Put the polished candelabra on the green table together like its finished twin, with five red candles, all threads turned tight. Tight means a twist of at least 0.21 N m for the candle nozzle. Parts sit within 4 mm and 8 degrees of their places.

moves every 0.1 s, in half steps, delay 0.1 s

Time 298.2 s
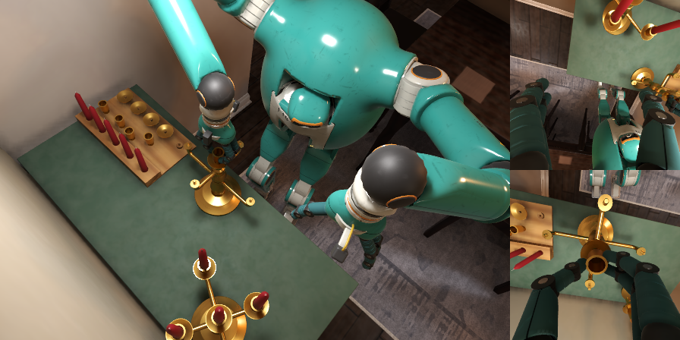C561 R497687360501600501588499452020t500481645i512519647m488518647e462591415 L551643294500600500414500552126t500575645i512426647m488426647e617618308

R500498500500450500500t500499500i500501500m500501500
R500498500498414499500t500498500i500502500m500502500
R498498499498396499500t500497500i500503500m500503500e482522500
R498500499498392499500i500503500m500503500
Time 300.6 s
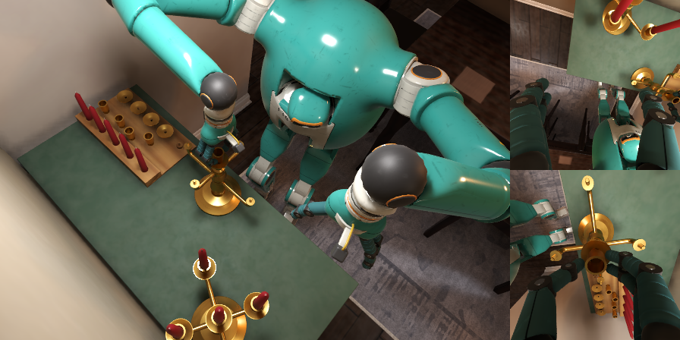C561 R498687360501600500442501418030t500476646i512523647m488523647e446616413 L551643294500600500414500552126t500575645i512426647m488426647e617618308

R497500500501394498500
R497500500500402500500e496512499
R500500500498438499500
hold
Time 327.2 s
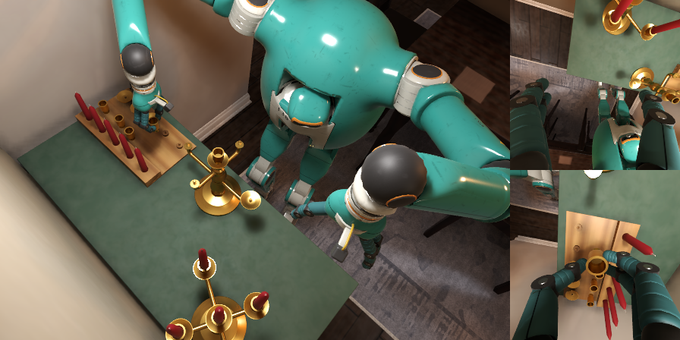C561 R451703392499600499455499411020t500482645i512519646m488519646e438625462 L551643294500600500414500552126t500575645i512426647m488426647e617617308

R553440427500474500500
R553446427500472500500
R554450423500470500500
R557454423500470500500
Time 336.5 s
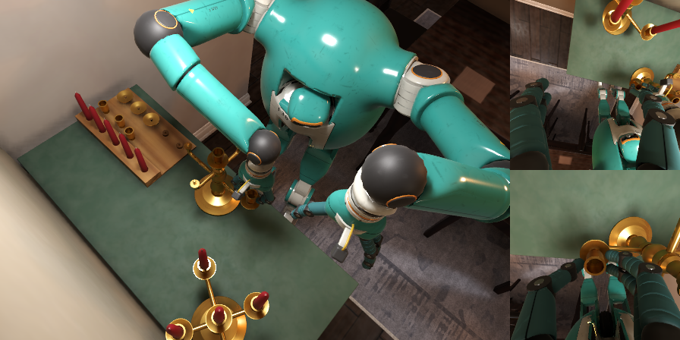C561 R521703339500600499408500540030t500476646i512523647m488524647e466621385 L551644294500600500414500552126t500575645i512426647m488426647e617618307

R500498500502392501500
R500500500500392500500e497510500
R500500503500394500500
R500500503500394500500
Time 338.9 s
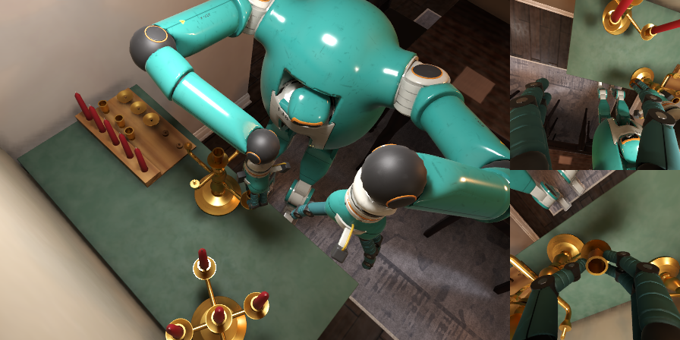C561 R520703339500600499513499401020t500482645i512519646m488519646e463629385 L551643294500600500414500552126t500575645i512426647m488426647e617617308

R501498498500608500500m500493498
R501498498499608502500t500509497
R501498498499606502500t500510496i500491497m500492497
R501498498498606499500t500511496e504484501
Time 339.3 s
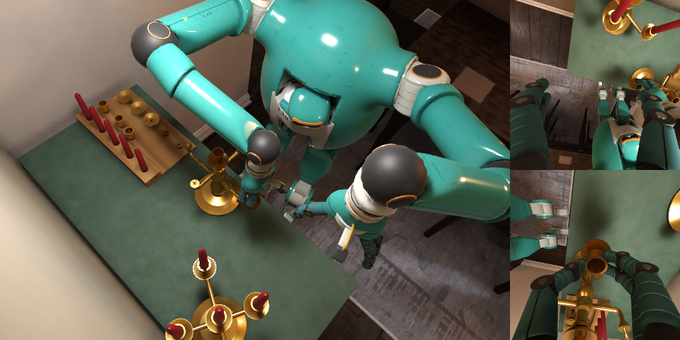C561 R521703339500600500438499422020t500481645i512519647m488518646e464626385 L551643294500600500414500552126t500575645i512426647m488426647e617617308

R500498497498608499500m500492497
R500498497500608500500t500512496i500490497
R498498499499606502500t500512495m500491497
R498498499499606502500e509478502
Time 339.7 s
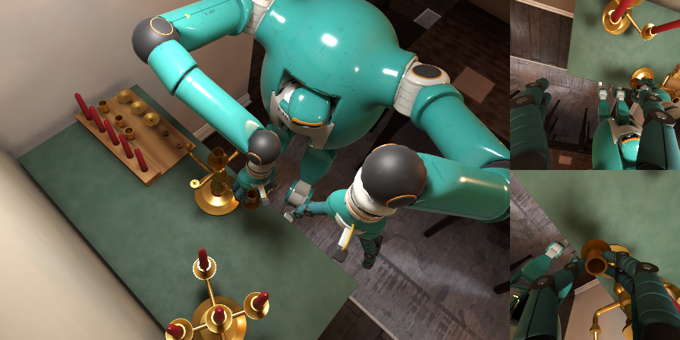C561 R521703339500600500400500491020t500481645i512518647m488518646e465623385 L551643294500600500414500552126t500575645i512426647m488426647e617617308

R497498497500608500500
R497498497500608500500
R497498497500606500500
R496498499499606502500e509476502
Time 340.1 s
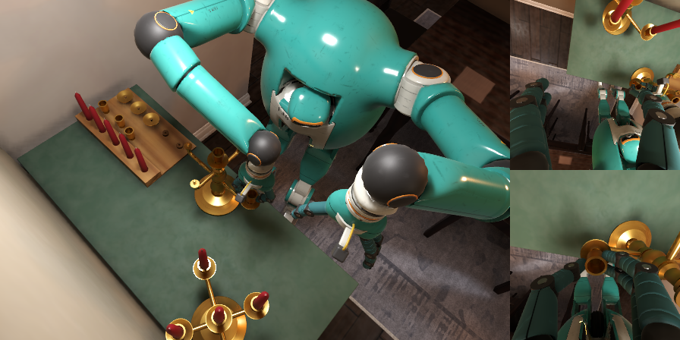C561 R521703339500600500424500565020t500481645i512518647m488518646e467620385 L551643294500600500414500552126t500575645i512426647m488426647e617617308

R496498499499608502500
R496498499500608500500
R494498500500608500500e510476503
R494498500499608502500
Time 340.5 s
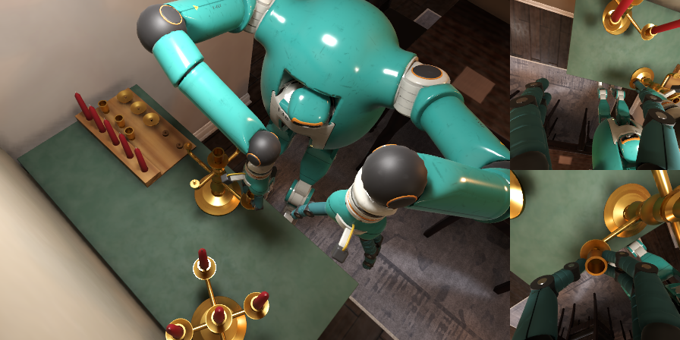C561 R521703338500600500495500600020t500481645i512518647m488518646e469615385 L551643294500600500414500552126t500575645i512426647m488426647e617617308

R494498500499606502500
R496496502500606500500
R495498503500608500500
R495498503500608500500e520470504
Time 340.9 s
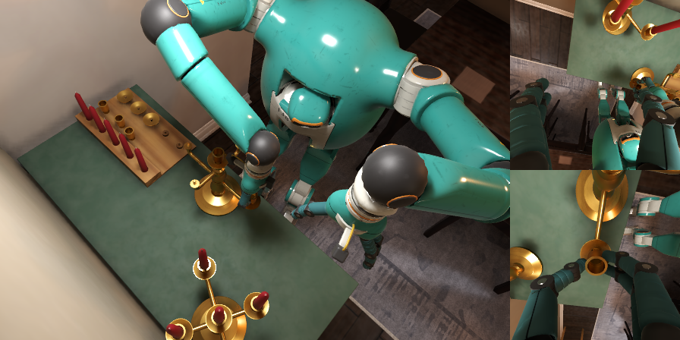C561 R520703338500600499568500573020t500481645i512518647m488518646e472611385 L551643294500600500414500552126t500575645i512426647m488426647e617618308

R495496503500606500500
R497496503500606500500
R497498503500608500500
R497496503500600500500
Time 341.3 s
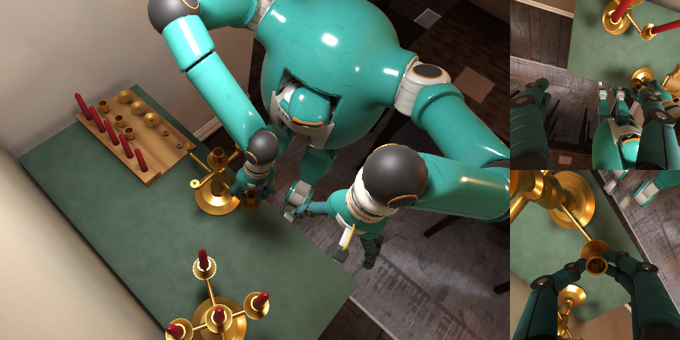C561 R520703339500600499600500501020t500482645i512519647m488519646e477605386 L551643294500600500414500552126t500575645i512426647m488426647e617617308

R497496503500562500500
R497498503500522500500
hold
hold
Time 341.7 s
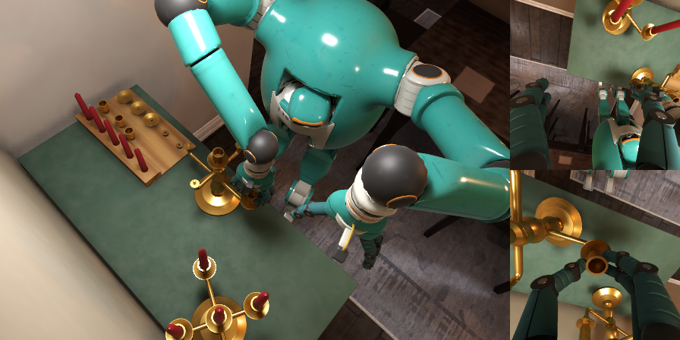C561 R520704339501600499593499464020t500482645i512519647m488519646e479603386 L551643294500600500414500552126t500575645i512426647m488426647e617617308

R499496502502496501500t500508497i500492497m500493498
R499496502502484501500t500503499i500497499m500497499
R499498502500448500500t500499500i500501500m500501500
R497498500500412500500t500498500i500502500m500502500
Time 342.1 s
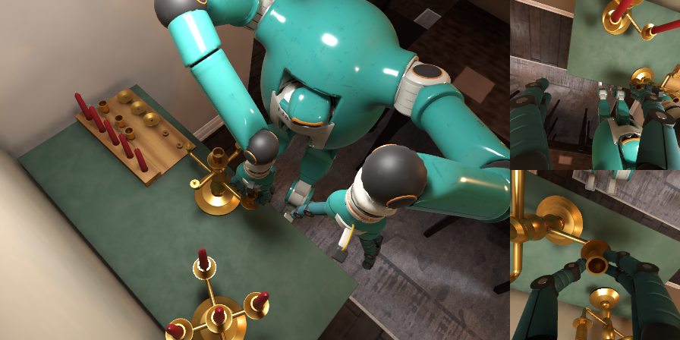C561 R520703339500600499598500481022t500481645i512520647m488520647e478604386 L551643294500600500414500552126t500575645i512426647m488426647e617617308

R497498500500396500500t500497500i500503500m500503500
R500500500500392500500
R501500498500392500500
R501500498502392501500e487520497
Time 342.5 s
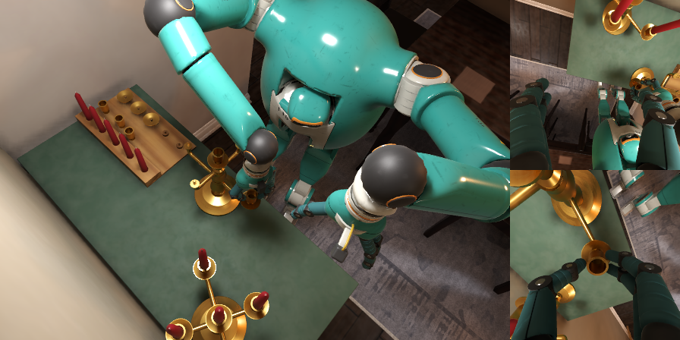C561 R520703339500600499582500557028t500478645i512523647m488523647e472610386 L551643294500600500414500552126t500575645i512426647m488426647e617617308

R501500498502394501500
R501502498500394500500
R501500498498392499500t500499500
R503500500500392500500
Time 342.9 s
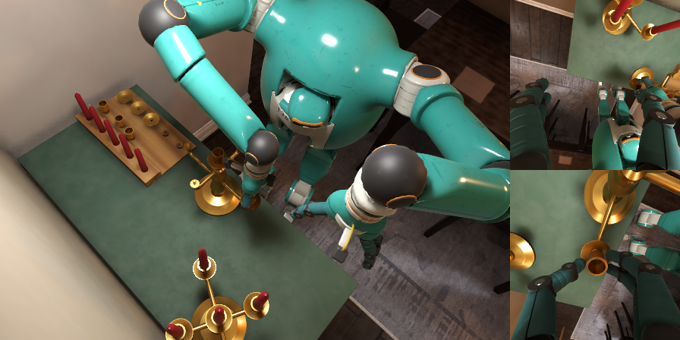C561 R520703338500600499516501599028t500478645i512523647m488523647e469615385 L551643294500600500414500552126t500575645i512426647m488426647e617617308

R503500500500392500500t500499500i500500499e494514498
R503500500500394500500
R502500501500394500500
R502500501500392500500t500499500
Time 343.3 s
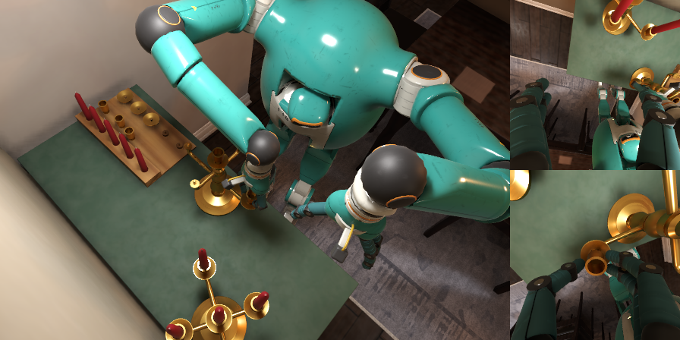C561 R520703338500600499439501580029t500477645i512523646m488523647e467619385 L551643294500600500414500552126t500575645i512426647m488426647e617618308

R502500501500392500500
R502500501500392500500e496514499
R502500501502392501500
R502500501500394500500
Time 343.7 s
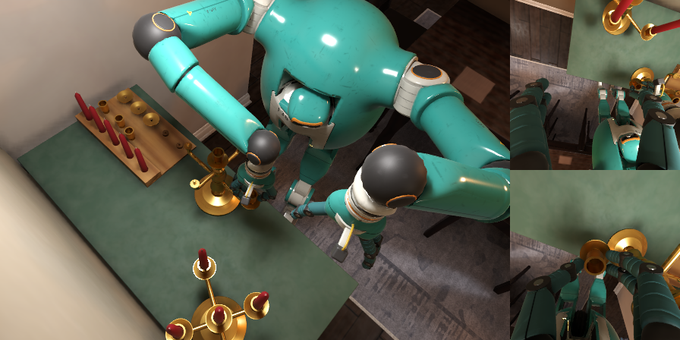C561 R521703339500600499402500520030t500476645i512523646m488523647e466622385 L551643294500600500414500552126t500575645i512426647m488426647e617617308

R500502503500394500500
R500500503500392500500e494510500
R499500502500392500500
R499498502500392500500
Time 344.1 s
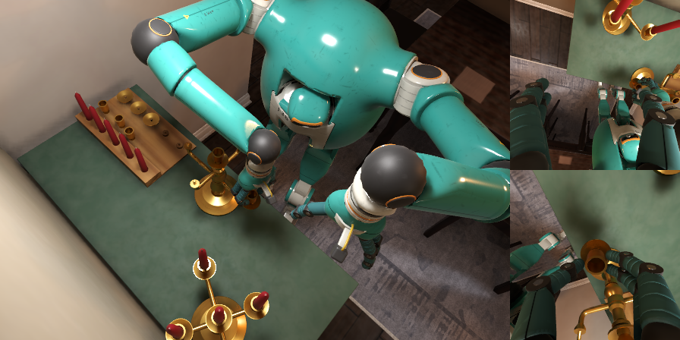C561 R521703339500600499418500443030t500476645i512523646m488523647e464625385 L551643294500600500414500552126t500575645i512426647m488426647e617617308

R499498502502394501500
R499500502502394501500e497510500
R498502499500392500500
R498502499500392500500
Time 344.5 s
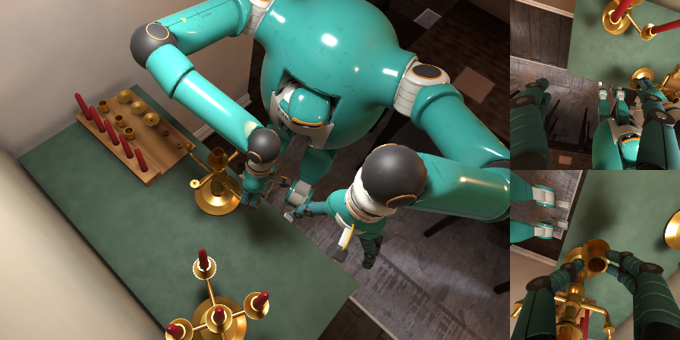C561 R520703339500600499494499400030t500476645i512523646m488523647e463629385 L551643294500600500414500552126t500575645i512426647m488426647e617617308

R497500500502394501500
R497498500502400501500e497504500
R500500500500438500500
R500500500500478500500
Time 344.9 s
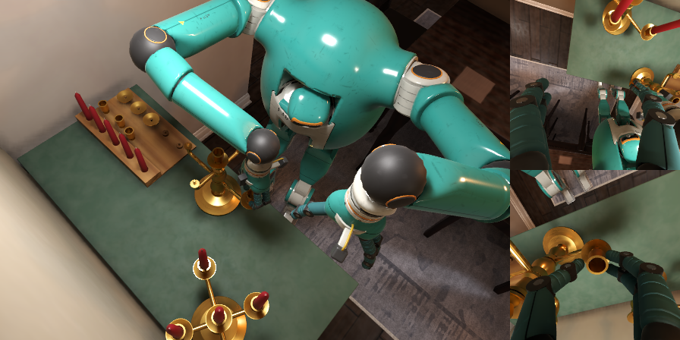C561 R520703339500600499557499418030t500476645i512523646m488523647e462631385 L551644294500600500414500552126t500575645i512426647m488426647e617618308

hold
hold
Rt500503500i500496500m500495499
R500500500500502500500t500504500m500494499
R500500500500506500500t500504500i500496500m500495500
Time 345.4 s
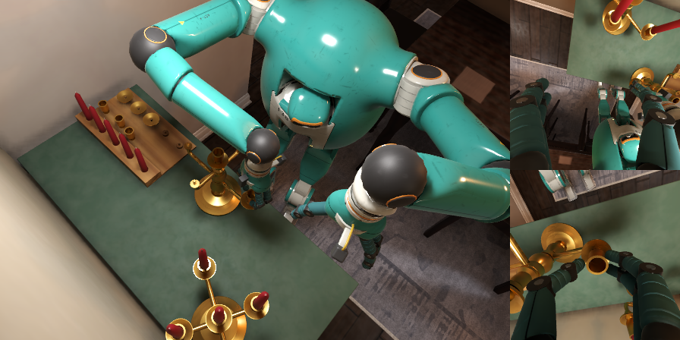C561 R520703339500600499558499419026t500478645i512522647m488521647e462631385 L551643294500600500414500552126t500575645i512426647m488426647e617617308

R500500500500518500500t500504500i500501500m500501500
R502500501500552500500t500499500i500499500m500499500
R502500501500586500500t500504499i500496499m500495499
R503500500498604499500t500509497i500492498m500491498e504486501
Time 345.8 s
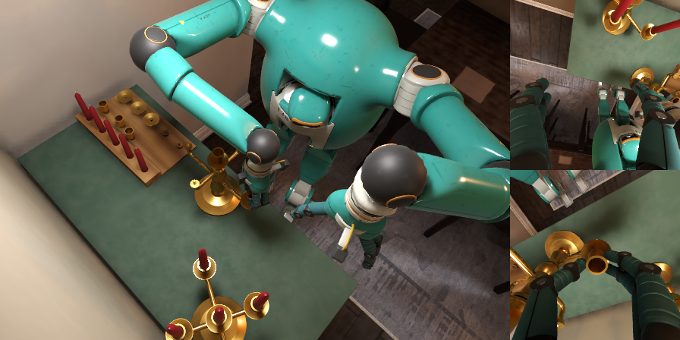C561 R520703339500600499525500403023t500480645i512521647m488520647e462630385 L551643294500600500414500552126t500575645i512426647m488426647e617617308

R501500498498608499500t500512496i500490497m500489497
R500500500500606500500
R500500500500606500500t500513495i500491497m500489496
R501500498500608500500e506482500
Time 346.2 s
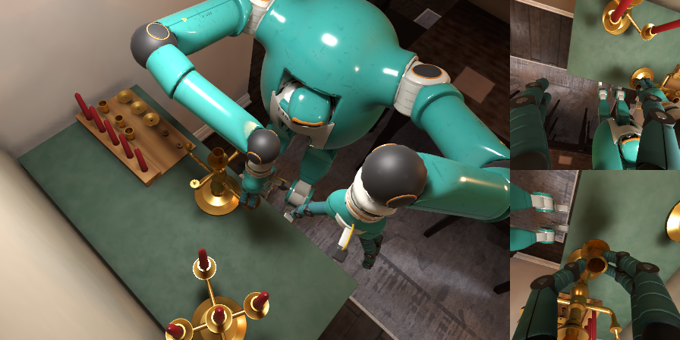C561 R521703339500600499447500415020t500481645i512519646m488518647e463628385 L551643294500600500414500552126t500575645i512426647m488426647e617617308

R501500498500608500500
R501498498499606502500m500490497
R500498497499606502500
R498500499498608499500e506482502
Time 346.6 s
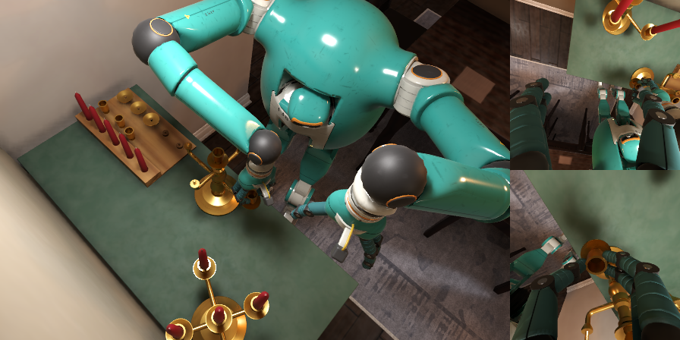C561 R521703339500600500402500479020t500481645i512518646m488518647e465624385 L551643294500600500414500552126t500575645i512426647m488426647e617617308

R498500499498608499500
R497498497500608500500
R497498497500606500500
R497500497499606502500
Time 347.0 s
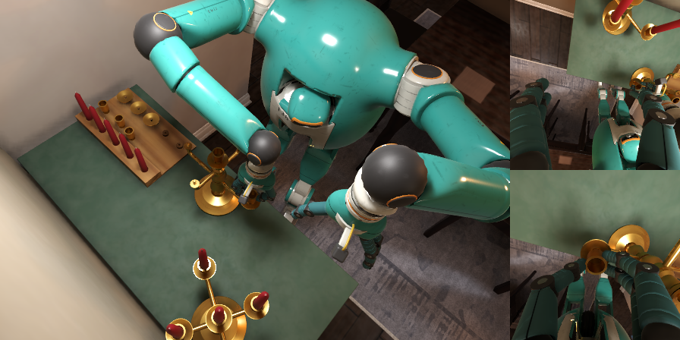C561 R521703338500600500418501557020t500481645i512518646m488518647e466621385 L551643294500600500414500552126t500575645i512426647m488426647e617617308

R496500499499608502500e509478502
R496498499500608500500
R496498499500608500500
R494498500500608500500e512476502
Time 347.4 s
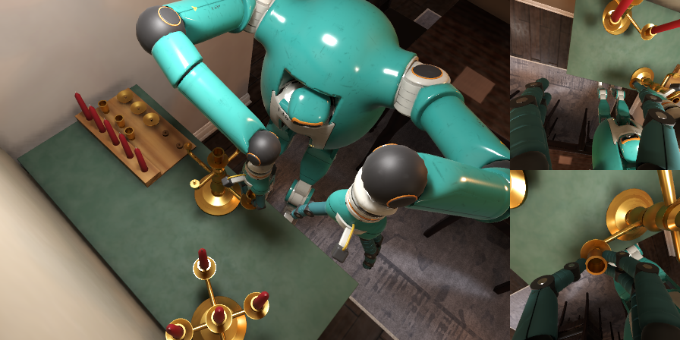C561 R521703338500600500484501599020t500481645i512518646m488518647e468617385 L551643294500600500414500552126t500575645i512426647m488426647e617617308

R494498500499606502500
R496498502499606502500
R496498502500608500500
R495498503500608500500
